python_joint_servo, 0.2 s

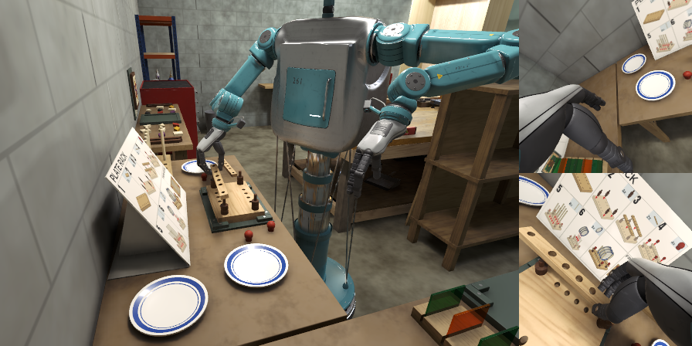R joints 35 27 -54 109 16 -98 81, 431 -140 133, -14 12 -98, 89 -43 -17, 19, tips 15 28 124, 24 63 126, 6 61 125. L joints 56 88 -72 128 47 -51 55, 401 370 243, 0 0 -100, -100 0 0, 96, tips 15 12 123, 21 -106 124, 4 -106 125. Torso joints 425. Base. Camera 1000 613 516, -67 -63 -39, -69 72 1
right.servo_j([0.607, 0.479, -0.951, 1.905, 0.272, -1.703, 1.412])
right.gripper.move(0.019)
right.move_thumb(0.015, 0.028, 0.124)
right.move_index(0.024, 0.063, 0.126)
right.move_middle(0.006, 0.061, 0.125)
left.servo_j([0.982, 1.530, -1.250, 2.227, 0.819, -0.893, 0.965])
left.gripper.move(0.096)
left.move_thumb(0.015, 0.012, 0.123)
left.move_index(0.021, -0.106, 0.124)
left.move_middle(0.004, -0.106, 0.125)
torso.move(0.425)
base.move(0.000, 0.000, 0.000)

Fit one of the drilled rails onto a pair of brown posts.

right.servo_j([0.535, 0.584, -0.919, 1.966, 0.294, -1.608, 1.392])
right.gripper.move(0.004)
right.move_thumb(0.017, 0.047, 0.119)
right.move_index(0.022, 0.052, 0.123)
right.move_middle(0.006, 0.054, 0.122)
left.servo_j([0.982, 1.530, -1.250, 2.226, 0.820, -0.892, 0.964])
